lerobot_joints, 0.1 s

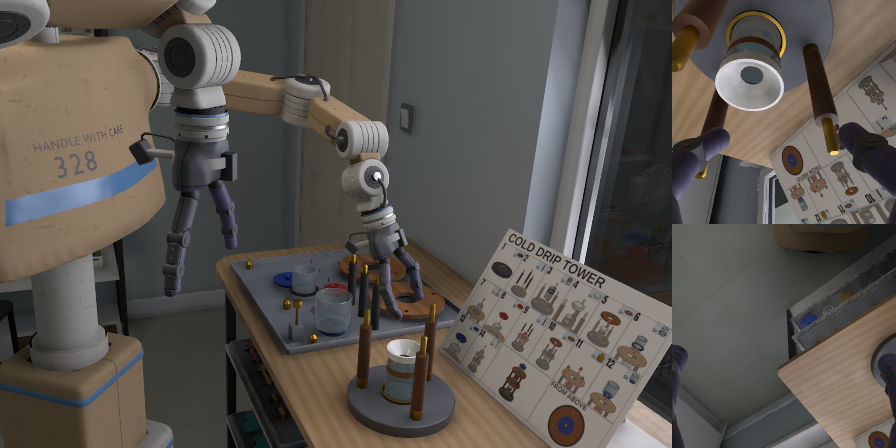R joints 124 22 -102 104 -84 31 80, 366 -185 397, 0 0 -100, 0 100 0, 126, tips 0 -74 146, 0 74 147. L joints 84 28 -97 75 -56 -17 29, 560 217 191, 42 -10 -90, 26 97 1, 74, tips 0 45 146, 0 -45 147. Torso joints 650. Base. Camera 694 -810 687, -25 91 -33, 96 27 5
{"right_j1.pos": 124.5, "right_j2.pos": 22.4, "right_j3.pos": -101.8, "right_j4.pos": 103.7, "right_j5.pos": -84.3, "right_j6.pos": 31.0, "right_j7.pos": 79.6, "right_grip.pos": 100, "right_thumb_x.pos": 0.0, "right_thumb_y.pos": -74.4, "right_thumb_z.pos": 146.1, "right_index_x.pos": 0.0, "right_index_y.pos": 73.7, "right_index_z.pos": 146.7, "left_j1.pos": 83.9, "left_j2.pos": 27.6, "left_j3.pos": -97.5, "left_j4.pos": 75.2, "left_j5.pos": -56.1, "left_j6.pos": -16.7, "left_j7.pos": 28.7, "left_grip.pos": 59, "left_thumb_x.pos": 0.0, "left_thumb_y.pos": 45.4, "left_thumb_z.pos": 146.1, "left_index_x.pos": 0.0, "left_index_y.pos": -45.3, "left_index_z.pos": 146.7, "t1.pos": 650.1, "forward.pos": 0.0, "left.pos": 0.0, "turn_left.pos": 0.0}

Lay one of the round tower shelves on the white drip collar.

{"right_j1.pos": 124.5, "right_j2.pos": 22.3, "right_j3.pos": -101.8, "right_j4.pos": 103.7, "right_j5.pos": -84.3, "right_j6.pos": 31.0, "right_j7.pos": 79.6, "right_grip.pos": 100, "right_thumb_x.pos": 0.0, "right_thumb_y.pos": -74.4, "right_thumb_z.pos": 146.1, "right_index_x.pos": 0.0, "right_index_y.pos": 73.6, "right_index_z.pos": 146.8, "left_j1.pos": 83.4, "left_j2.pos": 36.3, "left_j3.pos": -96.7, "left_j4.pos": 80.3, "left_j5.pos": -55.3, "left_j6.pos": -17.4, "left_j7.pos": 28.1, "left_grip.pos": 59, "left_thumb_x.pos": 0.0, "left_thumb_y.pos": 45.3, "left_thumb_z.pos": 145.8, "left_index_x.pos": 0.0, "left_index_y.pos": -45.1, "left_index_z.pos": 146.8, "t1.pos": 650.1, "forward.pos": -0.2, "left.pos": 0.2, "turn_left.pos": 0.0}
